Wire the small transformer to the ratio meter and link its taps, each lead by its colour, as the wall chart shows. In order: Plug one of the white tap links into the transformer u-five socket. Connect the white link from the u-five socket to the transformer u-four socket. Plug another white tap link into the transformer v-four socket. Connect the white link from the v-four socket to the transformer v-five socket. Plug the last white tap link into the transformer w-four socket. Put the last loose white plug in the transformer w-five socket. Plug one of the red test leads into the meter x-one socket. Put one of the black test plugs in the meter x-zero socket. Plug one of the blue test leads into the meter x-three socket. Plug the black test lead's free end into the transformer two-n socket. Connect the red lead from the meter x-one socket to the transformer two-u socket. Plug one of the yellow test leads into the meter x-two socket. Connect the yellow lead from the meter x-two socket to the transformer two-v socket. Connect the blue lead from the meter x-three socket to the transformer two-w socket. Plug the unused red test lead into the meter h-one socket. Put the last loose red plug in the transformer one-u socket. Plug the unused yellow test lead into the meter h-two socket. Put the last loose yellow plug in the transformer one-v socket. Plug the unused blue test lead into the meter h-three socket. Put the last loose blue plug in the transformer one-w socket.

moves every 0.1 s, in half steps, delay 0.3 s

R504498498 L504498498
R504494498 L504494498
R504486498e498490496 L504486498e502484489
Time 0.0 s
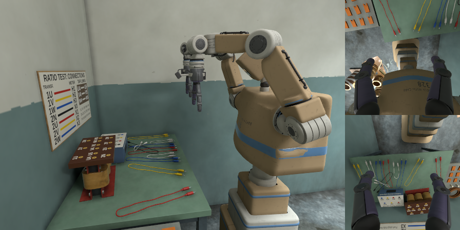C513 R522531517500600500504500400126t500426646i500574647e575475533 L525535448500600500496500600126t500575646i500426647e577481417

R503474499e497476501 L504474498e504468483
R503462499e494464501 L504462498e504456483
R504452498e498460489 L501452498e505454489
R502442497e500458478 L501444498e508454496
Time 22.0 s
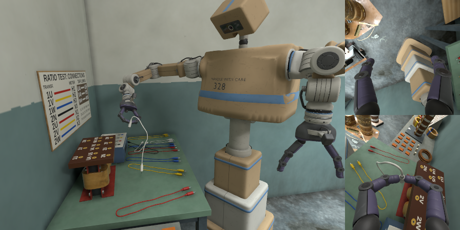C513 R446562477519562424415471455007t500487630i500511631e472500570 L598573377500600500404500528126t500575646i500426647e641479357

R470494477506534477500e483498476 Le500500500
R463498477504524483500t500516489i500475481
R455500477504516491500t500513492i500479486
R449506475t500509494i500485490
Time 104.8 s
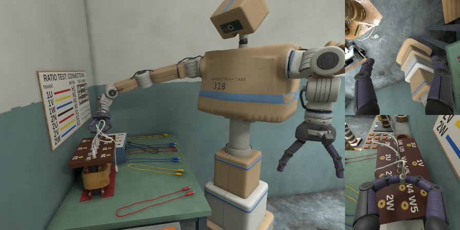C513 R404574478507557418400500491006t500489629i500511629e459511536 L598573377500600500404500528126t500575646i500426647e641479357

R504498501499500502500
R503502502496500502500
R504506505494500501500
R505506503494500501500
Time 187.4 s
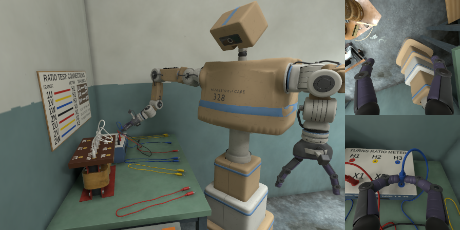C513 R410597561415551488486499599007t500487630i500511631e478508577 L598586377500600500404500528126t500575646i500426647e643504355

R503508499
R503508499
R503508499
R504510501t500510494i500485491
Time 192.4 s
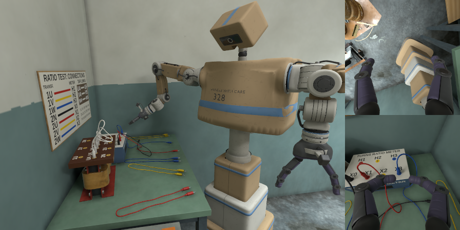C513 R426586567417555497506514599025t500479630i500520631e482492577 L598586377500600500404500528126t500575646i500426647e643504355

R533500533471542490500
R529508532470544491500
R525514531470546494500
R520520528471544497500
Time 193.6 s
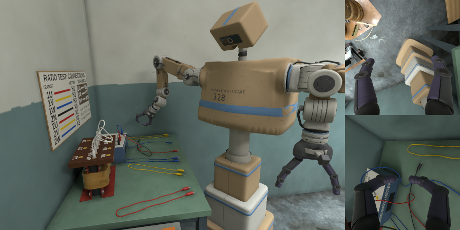C513 R438596586435572524576560525025t500479630i500520631e483488576 L598586377500600500404500528126t500575646i500426647e643504355

R491514516473548511500
R491510516475548512500
R491508516475548512500
R490508515477546513500
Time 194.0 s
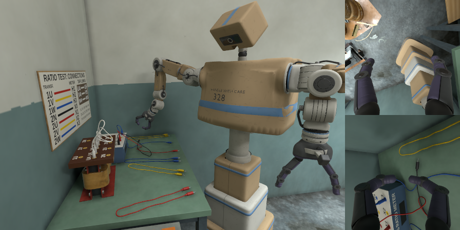C513 R437601589440574529575565491025t500479630i500520631e482490577 L598586377500600500404500528126t500575646i500426647e643504355

R490508515477546513500
R491508513477548513500
R489506512478548514500
R492504512478548514500
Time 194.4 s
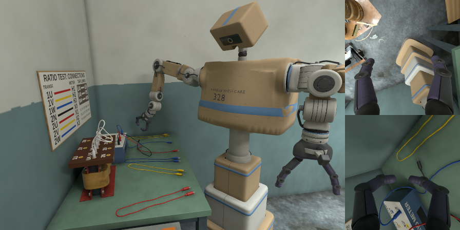C513 R435604593444575535560566455025t500479630i500520631e482493578 L598586377500600500404500528126t500575646i500426647e643504355

R493504510478548514500
R494504508480550515500
R495504507483550515500
R495502507483548515500
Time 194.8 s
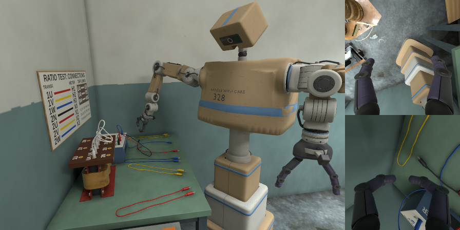C513 R432606596450576541533561428025t500479630i500520631e482497579 L598586377500600500404500528126t500575646i500426647e643504355

R498502506481548516500
R499502504484548516500
R501502503484550516500
R502502501484550516500
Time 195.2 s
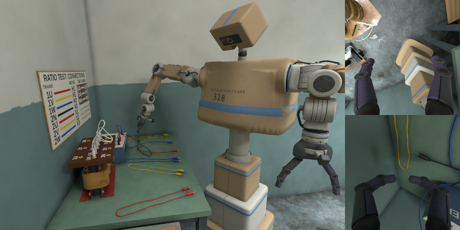C513 R431607598457577547498551414025t500479630i500520631e481501579 L598586377500600500404500528126t500575646i500426647e643504355

R500500500486550517500
R503500499486550517500
R504498498488550518500
R505500496489550516500
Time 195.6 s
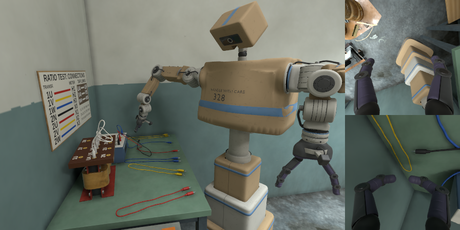C513 R431608598466579551461538416025t500479630i500520631e479504578 L598586377500600500404500528126t500575646i500426647e643504355

R503504492489550516500
R505512486489550516500
R505518482489550516500
R503524478490548518500
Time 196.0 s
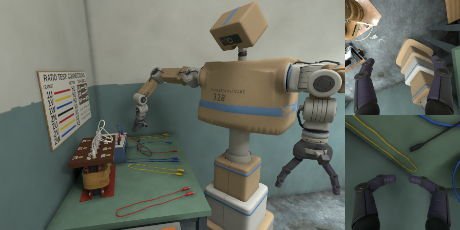C513 R431609598475580554429524433025t500479630i500520631e477508576 L598586377500600500404500528126t500575646i500426647e643504355

R503528478491544516500
R502526480493536514500
R501520484495528511500
R502510489498516506500
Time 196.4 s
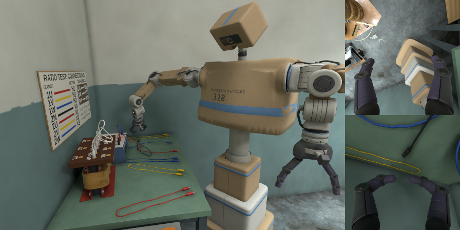C513 R432613594485583555408509462025t500479630i500520631e474515572 L598586377500600500404500528126t500575646i500426647e643504355

R503502495498508503500
R503498499
hold
hold
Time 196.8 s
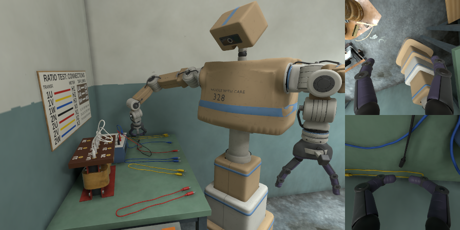C513 R432618591491584554402500482025t500479630i500520631e472520569 L598586377500600500404500528126t500575646i500426647e643504355

R502506504t500499500i500501500
R502516508500502500500
R501530513502504501500
R501538516503504499500
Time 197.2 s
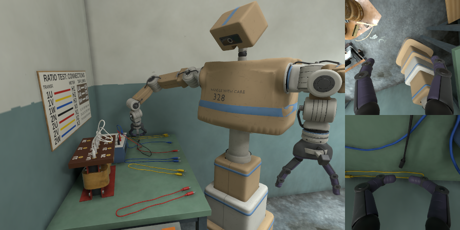C513 R432619591491584553401500483025t500479630i500520631e472520569 L598586377500600500404500528126t500575646i500426647e643504355

R501536513500502500500
R502532511500502500500
R503522507
R502516504
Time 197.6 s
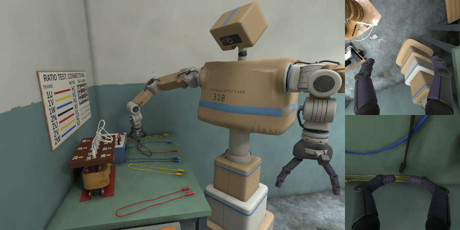C513 R432625593492584554401500486027t500478630i500521631e471525566 L598586377500600500404500528126t500575646i500426647e643504355

R502508501
R503502499
R503500499
hold
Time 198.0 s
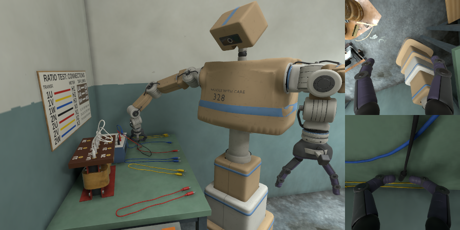C513 R432631595493584554401501487027t500478630i500521631e470530563 L598586377500600500404500528126t500575646i500426647e643504355

hold
Rt500505500i500495500
hold
Rt500505500
Ri500495500
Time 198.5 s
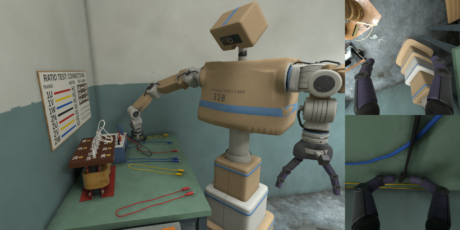C513 R432632595493583555401500487027t500478630i500521630e470531563 L598586377500600500404500528126t500575646i500426647e643504355

Rt500502500
Rt500502500i500496500
Rt500503500i500496500
Rt500503501i500496501
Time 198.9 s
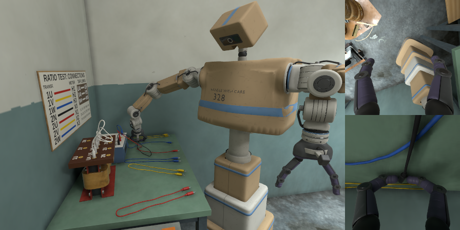C513 R432632595493584555401500487015t500483630i500515630e470531563 L598586377500600500404500528126t500575646i500426647e643504355

Rt500499500i500500501
Rt500505497i500491495
Rt500511492i500482487
Rt500516489i500476482
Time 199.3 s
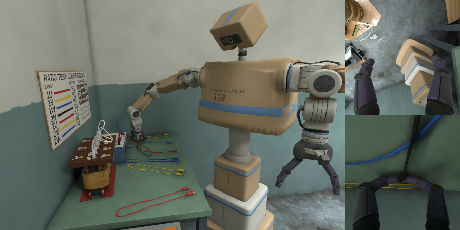C513 R432632595493584555401500487010t500485630i500512631e470531563 L598586377500600500404500528126t500575646i500426647e643504355

Ri500478484
Rt500514492i500481488
Rt500510495i500486493
Rt500509496i500488494
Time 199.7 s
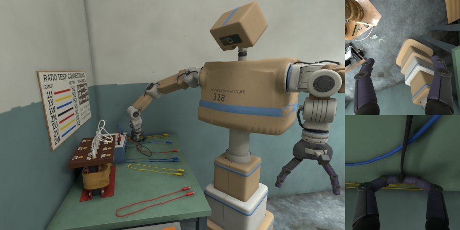C513 R432632595493584554401500487007t500486629i500510629e470531563 L598586377500600500404500528126t500575646i500426647e643504355

Rt500510494i500485491
Rt500512493i500483490
Rt500513491i500481487
Rt500515490i500478485
R502494501t500517489i500476483
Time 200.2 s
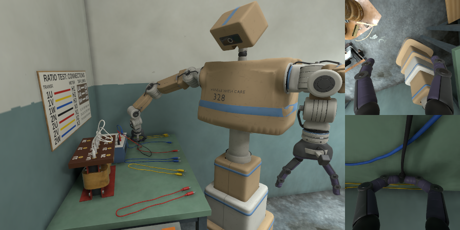C513 R432632595493584554401500487007t500486629i500510629e470531563 L598586377500600500404500528126t500575646i500426647e643504355

R503488499
R504476501t500515490i500478485
R506464502t500511492i500482489
R519456504498502496500t500508495i500488493
R539454507493502493500t500507495i500489494
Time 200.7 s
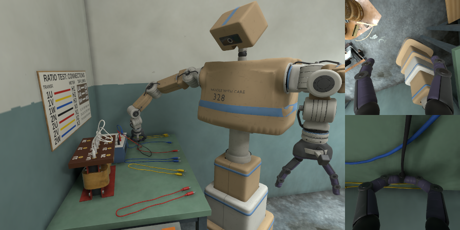C513 R432631595493584554401500487007t500487630i500511630e470530563 L598586377500600500404500528126t500575646i500426647e643504355

R563456514489504488500t500508495i500487493
R588460517487506484500t500510493i500485491
R605466514485508480500t500512492i500483489
R614470510481510478500t500513491i500480487e531442536
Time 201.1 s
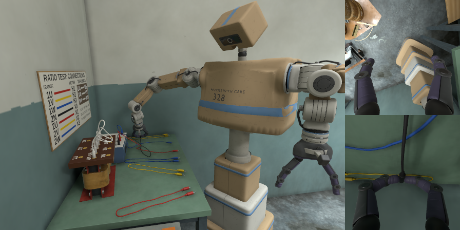C513 R437622596496585552401503487007t500487630i500510630e472522569 L598586377500600500404500528126t500575646i500426647e643504355

R619470504479512478500t500515490i500478485e536442532
R621470493478514480500t500516488i500476483
R616466483478514480500
R606460469474516482500t500518488i500475482
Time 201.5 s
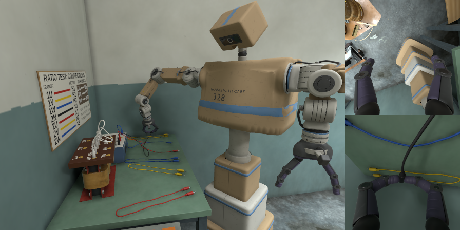C513 R462615598513591540402517493007t500487630i500510630e480505578 L598586377500600500404500528126t500575646i500426647e643504355

R588454454473516486500
R567446437470514491500
R546438422466512496500
R521434413466512501500
